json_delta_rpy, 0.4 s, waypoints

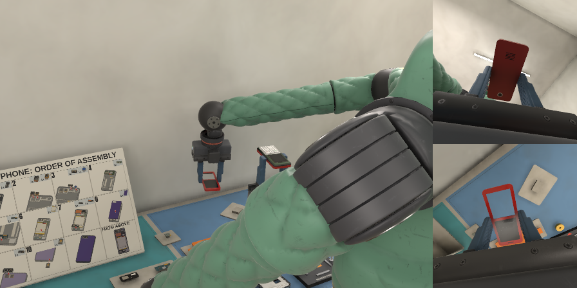R 833 -309 144, 6 -4 -100, -59 -81 -1, 47. L 561 -248 323, 0 0 100, 46 89 0, 48. Base. Camera -190 804 942, 61 -68 -41, -73 -68 4

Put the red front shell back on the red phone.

{"right": {"position": {"x": -60.1, "y": 15.6, "z": 136.4}, "rotation": {"roll": 0.1, "pitch": 0.5, "yaw": 2.4}, "grip": 0.34}, "left": {"position": {"x": 0.0, "y": 0.0, "z": 0.3}, "grip": 0.34}}
